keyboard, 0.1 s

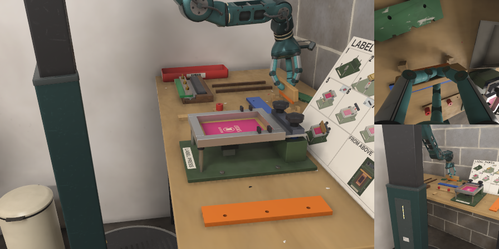R 326 327 1081, 8 94 -35, -41 -29 -87, 9, tips 0 -7 150, 6 3 151, -20 12 153. Base. Camera 412, -1 39 92, 100 4 0

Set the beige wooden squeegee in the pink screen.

> a5 r15 s9 i2 l3 x9
